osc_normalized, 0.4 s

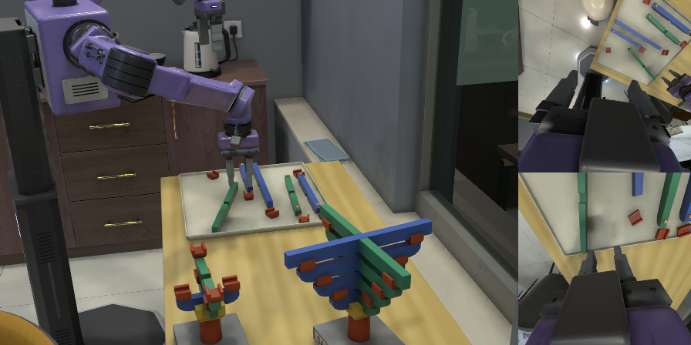R 352 -399 128, -1 1 -100, 96 -26 -1, 34. L 421 -54 402, 0 0 -100, 0 -100 0, 94. Base. Camera -189 -1789 772, 36 85 -39, 91 -41 -4

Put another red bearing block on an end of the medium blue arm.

[0.260, 0.471, -0.232, 0.003, 0.010, -0.033, 0.27, 0.000, 0.000, 0.000, 0.000, 0.000, 0.000, -1.00, 0.000, 0.000, 0.000]
